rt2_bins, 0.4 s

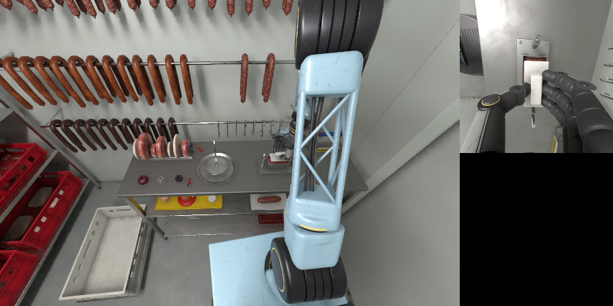R 590 -189 125, 10 10 -99, 99 -13 9, 17, tips 0 -21 175, 30 19 178, 0 19 178, -30 20 177. Camera 17 190 856, 64 -11 -76, -16 -99 0

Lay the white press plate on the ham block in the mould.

0 127 128 127 128 128 128 252 128 128 128 128 128 128 128 128 128 128 128 128
